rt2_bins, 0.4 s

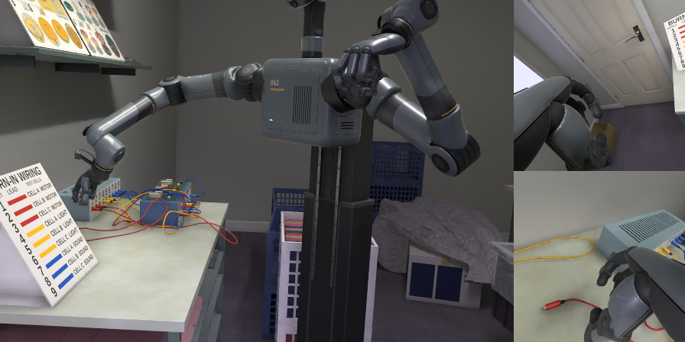R 549 -493 914, 32 -1 -95, -22 -97 -6, 19, tips 17 22 108, 26 71 109, 6 44 75, -13 41 66. L 392 440 1296, 20 -2 -98, -97 11 -20, 10, tips 18 -28 107, 26 -65 109, 6 -44 75, -13 -40 67. Base. Camera 1235 1110 1307, -66 -74 -16, -75 66 4

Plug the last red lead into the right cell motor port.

0 146 109 114 127 136 204 224 127 130 128 128 125 129 128 128 130 128 127 130 128 128 128 128 128 128 228 128 128 128 128 128 128 128 128 128 128 128 128 128 128 128
